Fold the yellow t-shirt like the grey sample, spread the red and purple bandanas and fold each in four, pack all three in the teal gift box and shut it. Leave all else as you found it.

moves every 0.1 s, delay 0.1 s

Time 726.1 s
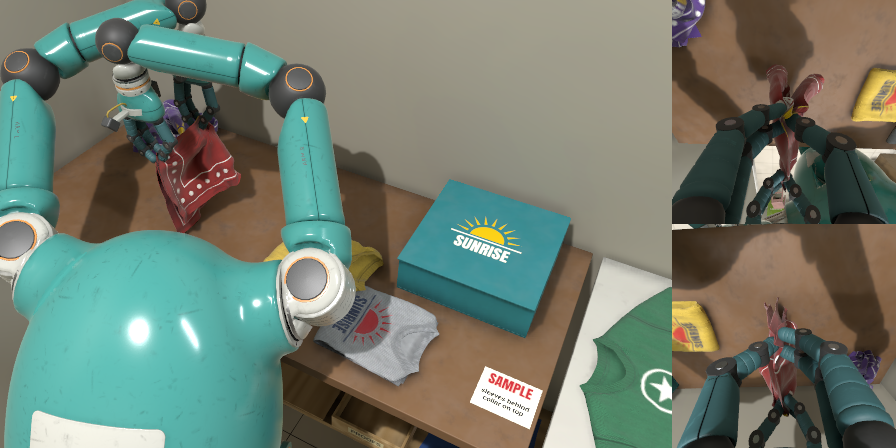C543 R414672486504600508412500548000t500487645i512502645m488501647e483630470 L429672513496600492588500452000t500509646i512495646m488497648e365634490

hold
hold
hold
hold
hold
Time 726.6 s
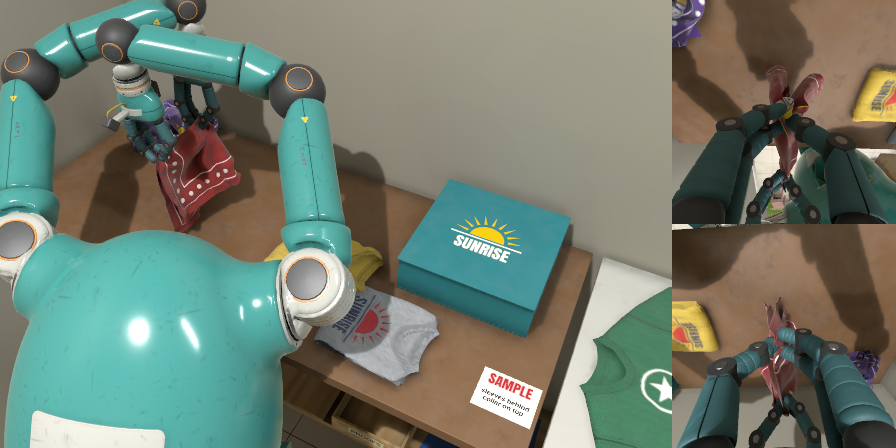C543 R414672486504600508412500548000t500487645i512502645m488501647e483630470 L429672513496600492588500452000t500509646i512495646m488497648e365634490

R505499500500498500500 L502500501500497500500
R510498501500496500500 L505499502500495500500
R512498501499495500500 L507498503500494500500
R513498501499494500500 L507498504500493499500
R514498501499493499500 L507498504499493499500
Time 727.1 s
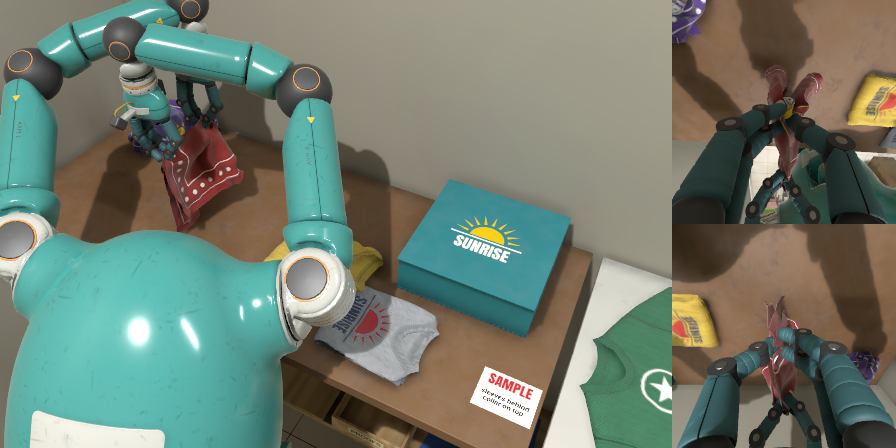C543 R418671486504600507410500543000t500487645i512502645m488501647e486631470 L431671514496600492590500457000t500509646i512495646m488497648e367634490

R515498501500493498500 L508498504499493499500
R516498501500492498500e514498499 L509498504499492499500
R517498501499492499500e515498499 L509498504499492499500
R519498501499492499500 L510499504499492499500
R520498502499491498500 L511499504499491498500
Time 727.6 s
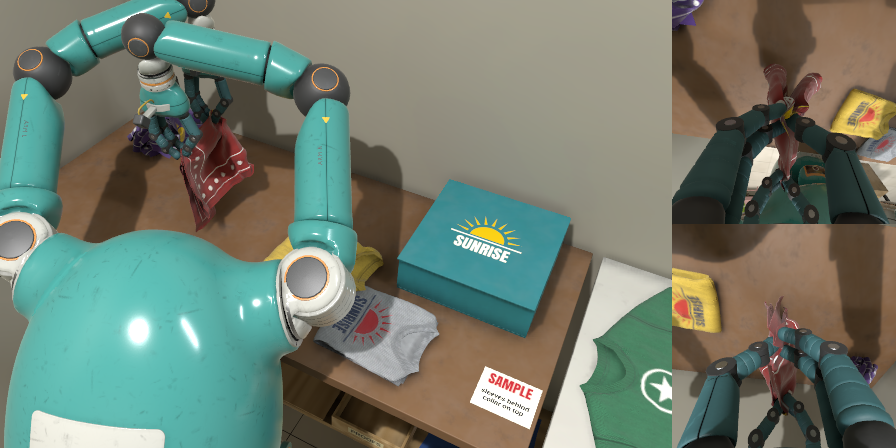C543 R426670487505600507404503529000t500487645i512502645m488501647e494631470 L435670516500599490596497471000t500509646i512495646m488497648e371633490

R521498502500491497500 L512498504499491498500
R522498502500491497500e517496495 L512498504499490498500
R523498502499490497500e520492492 L513498504500490497500
R524498502499490497500e520495493 L514498504500490497500
R526499502500490497500 L514498504499489497500
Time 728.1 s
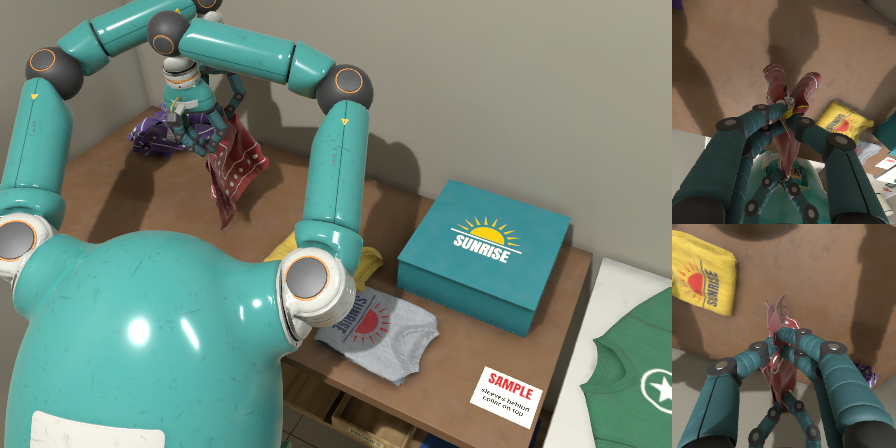C543 R438669488508599508401507512000t500487645i512502645m488501647e503630469 L442669518506599489599493488000t500509645i512495646m488497648e376633490

R527499504500489497500 L515499504499489497500
R528499504500489497500e522496491 L517499504500489497500
R529499504500489496500e523493488 L517499503500489496500
R531499504500488496500e523499491 L518500502500488496500
R532500504500487496500e524503492 L519500503499487496500
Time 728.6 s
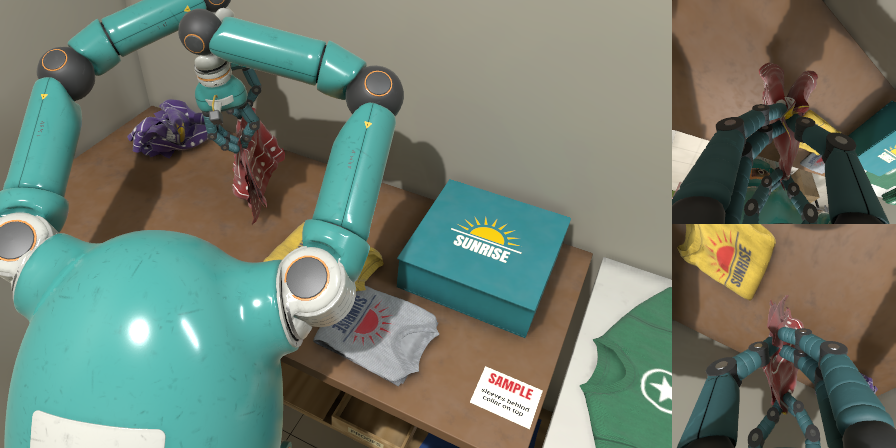C543 R453669490512599510401513491000t500487645i512502645m488501647e515629465 L451669520514598490599487509000t500509645i512495646m488497648e381633490

R536501505500487495500e526498486 L522500503499487495500
R538500506501487494500e526497483 L524500502500487494500
R539499505502486494500e527502485 L525500501501486494500
R540500506502486494500e528507486 L526500501502486494500
R541500507502486494500e528508485 L528500500502486493500
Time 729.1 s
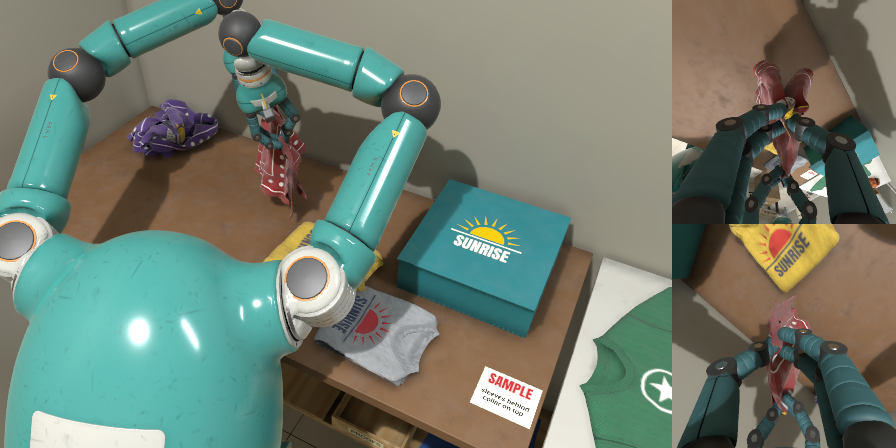C543 R473669493518597515408523467000t500487645i512502645m488501647e530629458 L463669522526596494592478534000t500509645i512495646m488497648e386634490

R542500507502486493500e527508483 L528501500502486493500
R541500507502486493500 L527500500502487493500
R539501507503487494500 L527501499502487494500
R537500508503488494500 L526500500503488494500
R535500507503489494500 L525500500504489495500
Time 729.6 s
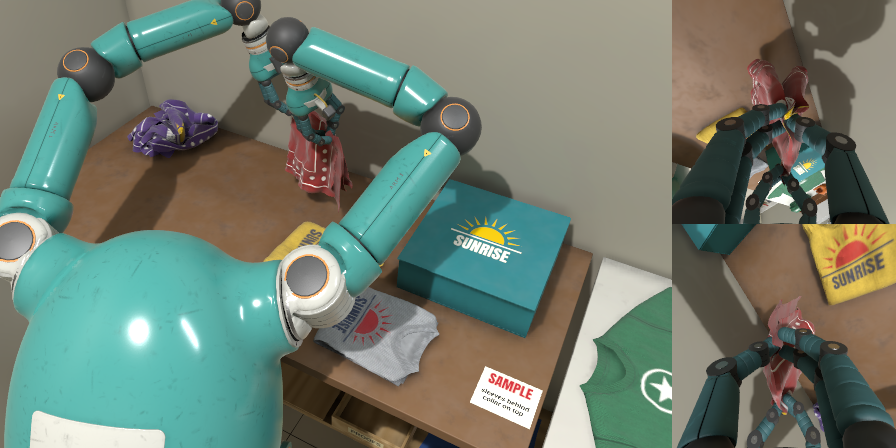C543 R496669497524594525423534446000t500487645i512502645m488500647e545634449 L479669522537593506576465554000t500509645i512495646m488497648e391633489

R531500507504490495500 L523500500504489495500
R528500507504491495500 L521501500504490495500
R525500508503492496500 L519501501503492496500
R523501508503492496500 L517501501503493497500
R522501507503493496500e511504484 L516501502504493497500
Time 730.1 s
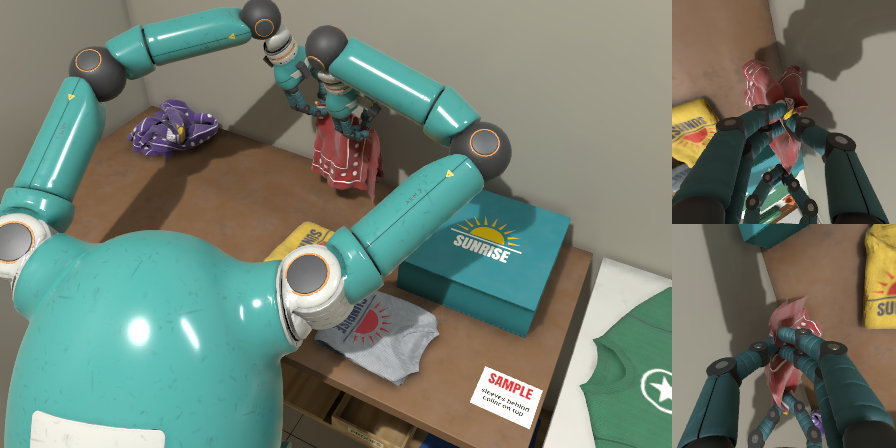C543 R513669501527589535438544435000t500487645i512502645m488500646e555639440 L492669523543588520562455565000t500509645i512495646m488497648e397631487

R520501506503494497500e510503484 L516501501504493497500e511495493
R519502506503494497500 L515502501503493497500e512495493
R518502506503494497500 L514502501503494497500
R517502506503495497500 L513503502503495498500
R515503506503496498500 L513502501503495498500
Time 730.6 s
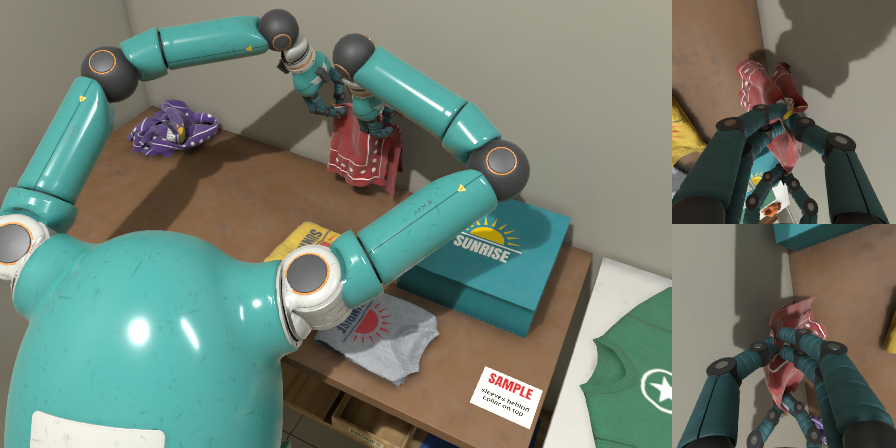C543 R524670505528586544449552431000t500487645i512502645m488500646e560642432 L500670524544584531550448569000t500509645i512495646m488497648e403630483

R514503506503496498500 L512502501503495498500
R513502505503496498500 L511502501503496498500
R512502505503497498500 L510502502503497498500
R510502505502497498500 L509503502503497499500
R510503504502497498500 L508503502502497499500
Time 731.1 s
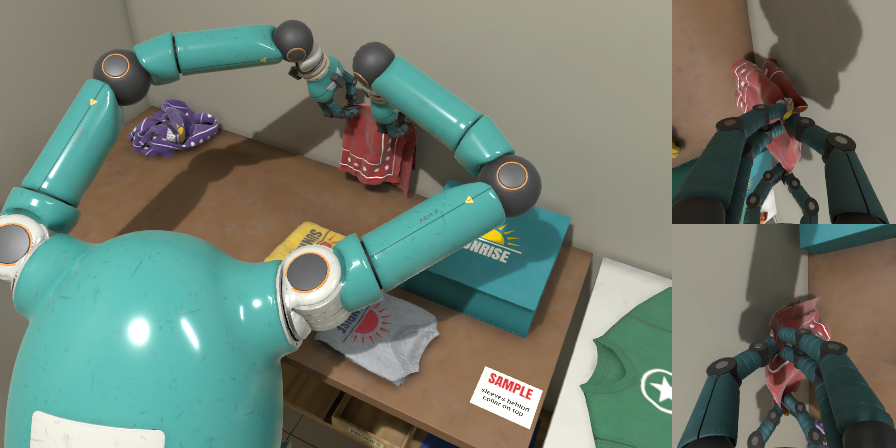C543 R532671508528582550457557430000t500487645i512502645m488500646e563645426 L507671525544580540543442569000t500509645i512495646m488497648e409630481

R509503504502498498500 L507502502502497498500
R508502504502498499500 L506502502502498498500
R507501503502498499500 L505502501502498499500
R504501501 L503502501
hold
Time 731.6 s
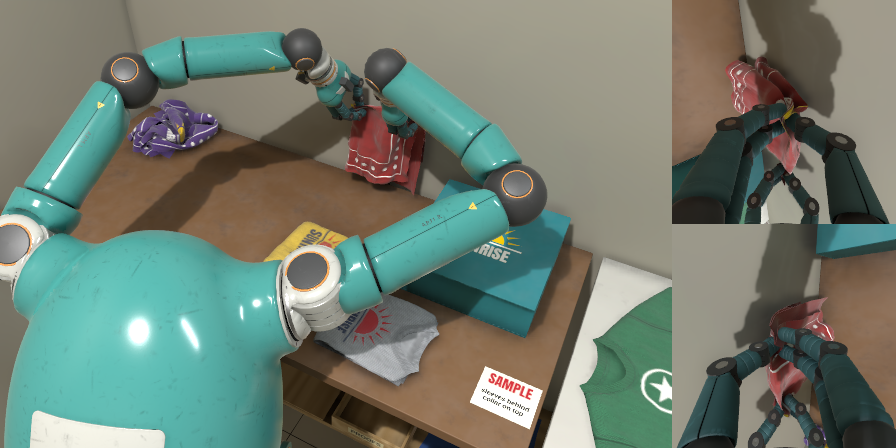C543 R537672511528579554462561431000t500487645i512502645m488500646e565646423 L510672526544578545538439569000t500509645i512495646m488497648e412630479

L500500500
hold
hold
hold
hold
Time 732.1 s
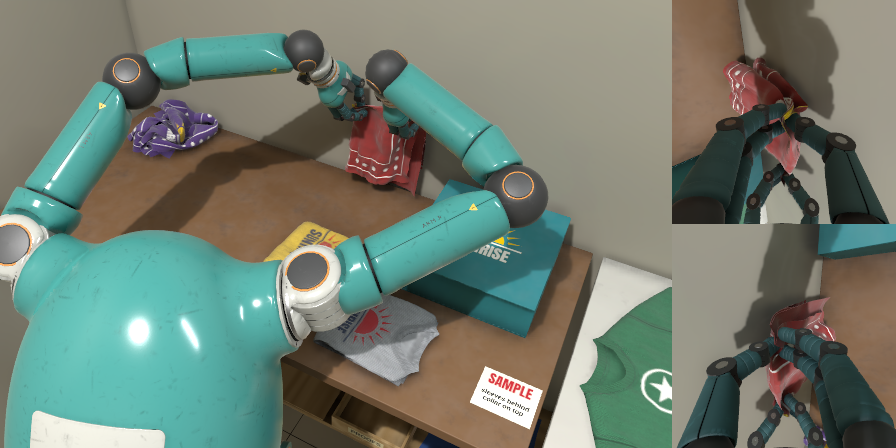C543 R537672511528579555462561431000t500487645i512502645m488500646e565646423 L511672526544578545538438569000t500509645i512495646m488497648e413631479

hold
hold
hold
hold
hold
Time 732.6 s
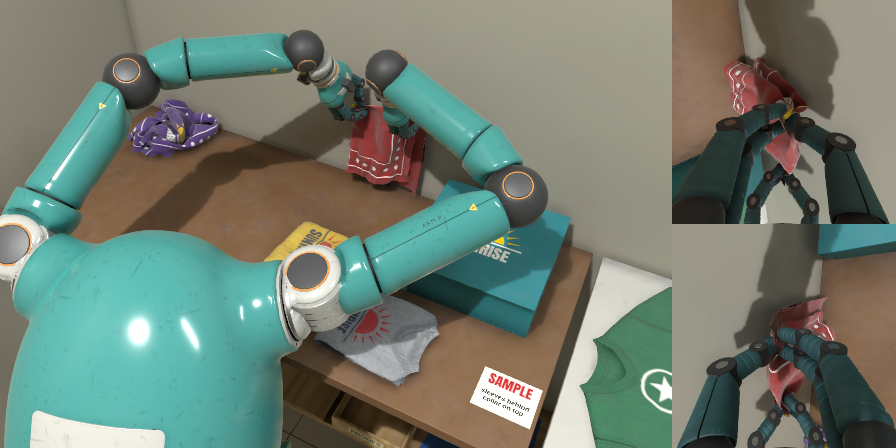C543 R537672511528579555462561431000t500487645i512502645m488500646e565646423 L511672526544578545538438569000t500509645i512495646m488497648e413631479

hold
hold
hold
R500503501 L500503500
R500506501 L499505499499500500500
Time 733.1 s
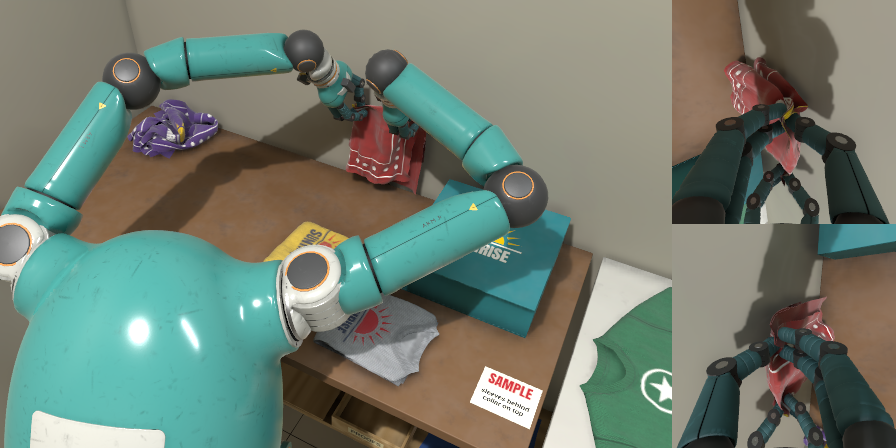C543 R537672511528579555462561431000t500487645i512502645m488500646e565646423 L511672526544577545538438569000t500509645i512495646m488497648e413631479

R500507501 L499507499
R500506500 L500507499
R500507499499500500500 L500508499
R499508499 L499508498499501501500
R499509498499500501500 L499508498
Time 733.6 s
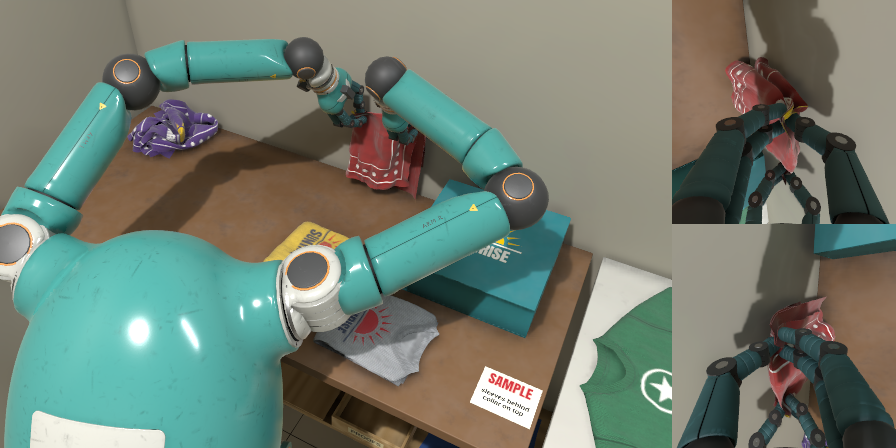C543 R537676511528579554462561430000t500487645i512502645m488500646e565647423 L510676525544578544538439570000t500509645i512495646m488497648e412631480

R499509498 L499509498499500501500
R498510496499500501500 L498510497
R497510495499500501500 L497510495499500501500
R496511493499500501500 L496511493498499501500
R496511492498499502500 L495512492498499502500
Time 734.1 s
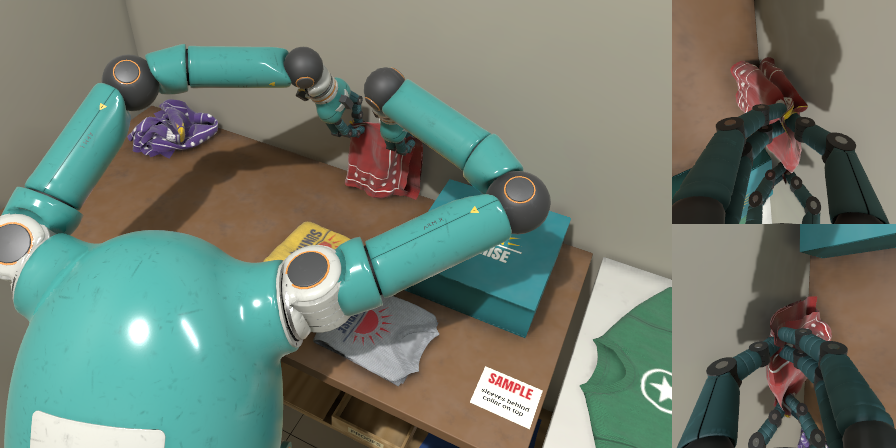C543 R536682509527581553461559429000t500487645i512502645m488500646e566648422 L509681523543580542539441571000t500509645i512495646m488497648e411632481

R496512491498499502500 L495512491
R495512490498500502500 L494512490498500502500
R495513490498500502500 L494512490497500502500
R494514491497499502500 L495513490497499502500
R494514490497499502500 L495514490498499502500
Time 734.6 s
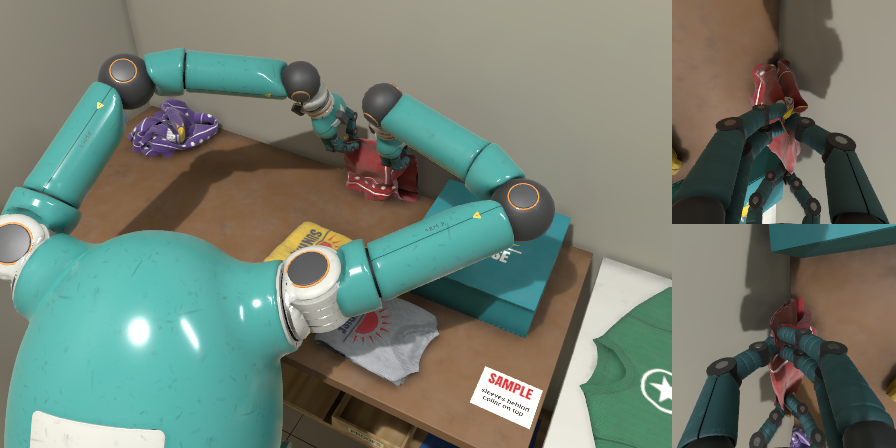C543 R533689504523584550460555427000t500487645i512502645m488500646e567649419 L506688518540583540540445573000t500509645i512495646m488497648e410632482

R495514489497500502500 L494515490497500502500
R495514489497500502500 L493515490497500502500
R494515489497500502500 L493515489497500502500
R494515489497500502500 L494514489497500503500
R494515489496500502500 L494514489496500503500
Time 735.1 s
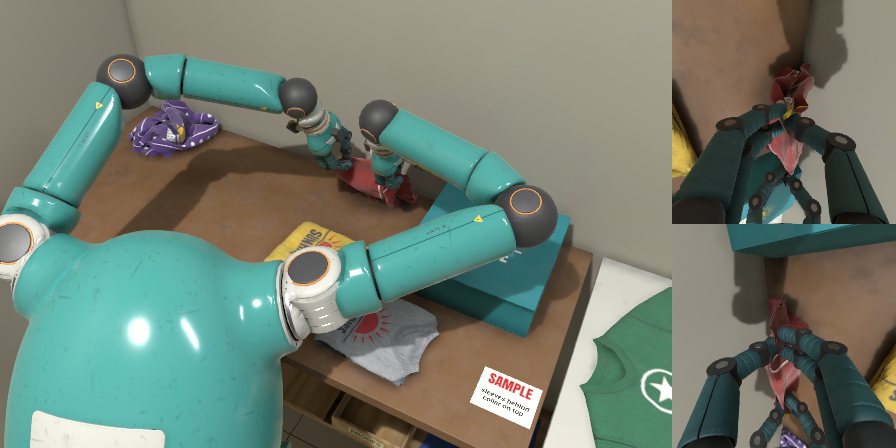C543 R529697497520587545458549424000t500487645i512502645m488500646e568651417 L503697512537586536542451576000t500509645i512495646m488497648e408633483

R494514489496500502500 L494514489496500502500
R494514490497500503500 L494514489497500502500
R495514490497500503500 L494514490497499503500
R495513490496499502500 L495513490497499503500e503500499
R495512490496499502500 L495513490497500503500
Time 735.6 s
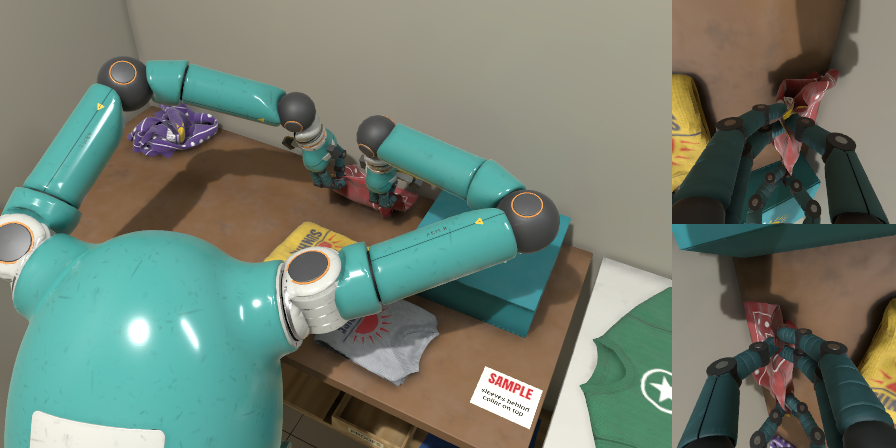C543 R526705492516590540456542421000t500487645i512502645m488500647e569652415 L500704506532590530544458579000t500509645i512495646m488497648e408635484

R494513490497500503500 L495513490497500503500
R495513491497500503500 L495513491496499503500
R495512492497500503500 L495511491496499503500
R496511492497500502500 L495511492497500503500
R496510491497500502500 L496510492498500503500
